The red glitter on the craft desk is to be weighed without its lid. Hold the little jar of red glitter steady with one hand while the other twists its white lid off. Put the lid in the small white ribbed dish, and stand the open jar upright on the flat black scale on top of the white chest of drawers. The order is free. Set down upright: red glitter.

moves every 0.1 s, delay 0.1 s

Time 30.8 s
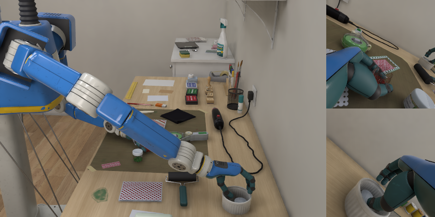C523 R562662466544590497590456494044t515517624i521576626m505577626e453579463 L489672552529533410405500469010t518472624i516442624m507454561e382649633

Le512498514
Le513497514
R499493501 L499494500500499500500e510497512
R498481502 L498482500500496500500e502499505
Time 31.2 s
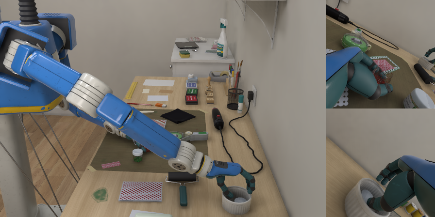C523 R562662466544590497590456494044t515517624i521576626m505577626e453579463 L489672552530533410405500469010t518472624i516442624m507454561e387648639

R496468504 L499469502500493500500
R491460510500498498500 L499463506500491500500
R485461519500497496500 L501465514500489500500
R478464529501495494500 L504470526500485500500e484501492
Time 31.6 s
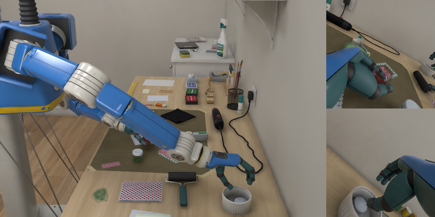C523 R560650469545589498589454496045t515517624i521576626m505577626e451567459 L489661553538533414408500460010t518472624i516442624m507454561e384648638

R473466535501494492500 L508473537499482499500e482501491
R470467539501493491500 L509476543499481499500e487500497
R470467539501493492500 L509478544500481500500e491500498
R470467539501493492500 L510478545500481500500e499499504
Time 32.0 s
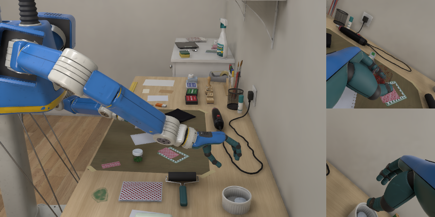C523 R550637483555584503584445502045t515517624i521576626m505577626e444558452 L493651568557533425421500439010t518472624i516442624m507454561e378648637

R471467539501493492500 L511477545500481500500e501500500
R471468539501493491500e488488493 L511476545500481499500e505500501
R472468539501493491500e490489495 L510475543500481500500e510500503
R471468540502492492500e491491495 L511473544500481500500e513500500
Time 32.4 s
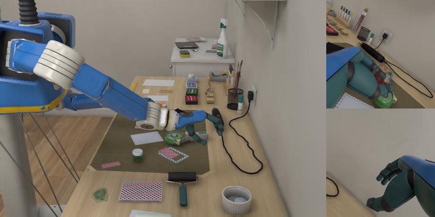C523 R539624498564577509576436508045t515517624i521576626m505577626e438553449 L498642586575533442439500421010t518472624i516442624m507454561e380648639

R471469538501493492500e492492496 L511472544500481500500e516500499
R471469538501493492500 L511472544500481500500e521499503
R471469538501493491500 L511471543500482500500e524499502
R472469538501493492500 L511470543500482500500e524500496
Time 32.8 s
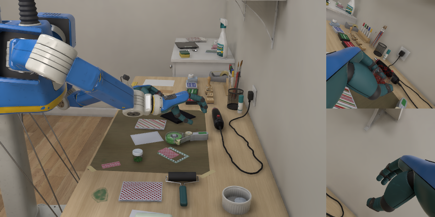C523 R530614511570570515569429514045t515517624i521576626m505577626e436551447 L503633602586533460458500409010t518472624i516442624m507454561e385648639

R475473533501494493500 L510474539500483500500e526498501
R481478525501495495500 L508478531500486499500e526496507
R488486516501497496500 L505485521501490499500e519496506
R494493508 L502492511
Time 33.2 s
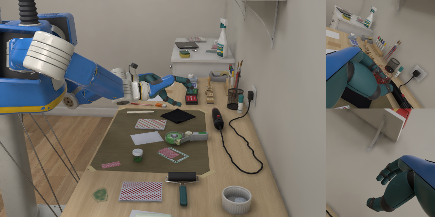C523 R520602525575562523560422518045t515517624i521576626m505577626e435549447 L508623619593532481480500402010t518472624i516442624m507454561e396647641

hold
hold
hold
hold
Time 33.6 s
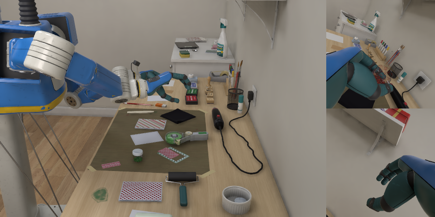C523 R519602526575561523559421518045t515517624i521576626m505577626e435549447 L508622621593532484483501401010t518472624i516442624m507454561e396647641

R499499500
hold
R499499500
R499499500
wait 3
B499503500
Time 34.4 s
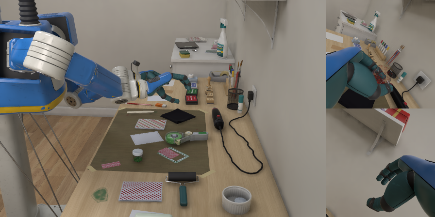C523 R519602526575561523559421518045t515517624i521576626m505577626e435549447 L508622621593532484483501401010t518472624i516442624m507454561e396647641

B498509499
B497517498
L499499504499500500500 B495525497
B493533496
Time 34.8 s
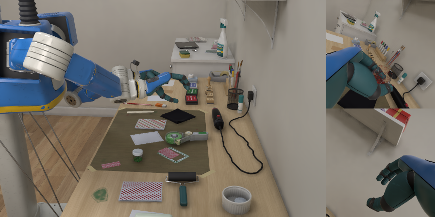C523 R518602529575561523559421517045t515517624i521576626m505577626e434549451 L507621624593532484483501401010t518472624i516442624m507454561e396647644

B492540495
B491546494
B490551493
B488556492
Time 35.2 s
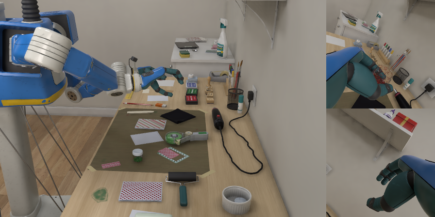C523 R513602545576561522559421517045t515517624i521576626m505577626e429549466 L504622640593532482481500402010t518472624i516442624m507454561e393647660

B487561492
B487566492
B486569491
L499499503 B485572490
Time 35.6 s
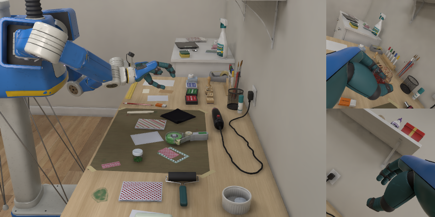C523 R506602567576561520559421515045t515517624i521576626m505577626e420549489 L499621662593532480479500402010t518472624i516442624m507454561e389647684

B485573490
B486573491
B486572491
B485572491
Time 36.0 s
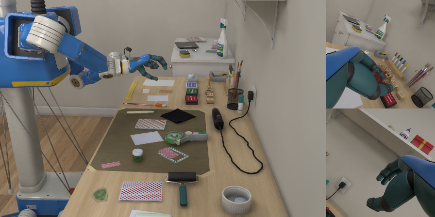C523 R499602594577561518560421514045t515517624i521576626m505577626e411549518 L495621689592532478476500403010t518472624i516442624m507454561e385647713

B486569491
B486568491
B487563492
B488559492
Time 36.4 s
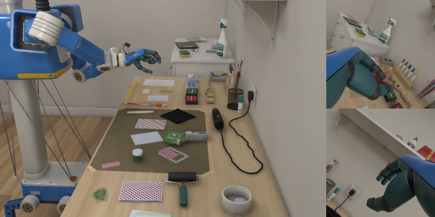C523 R493602619577561516560421512045t515517624i521576626m505577626e402549546 L491622715591532475474500404010t518472624i516442624m507454561e382647742

B489554493
B490548494
B491542495
B493534495
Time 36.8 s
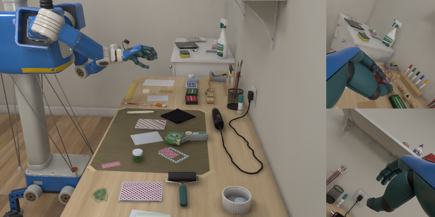C523 R489602639578561514560421511045t515517624i521576626m505577626e396549568 L489622734591532473472500404010t518472624i516442624m507454561e380647764

B495527496
B496520498
B497512499
B499505499
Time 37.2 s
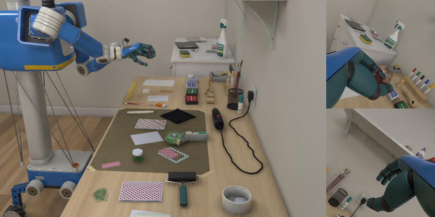C523 R487602649578562513561421511045t515517624i521576626m505577626e393549580 L488622744590532472471500404010t518472624i516442624m507454561e380647776

B500504500
B500508500
B500514500
B500520500
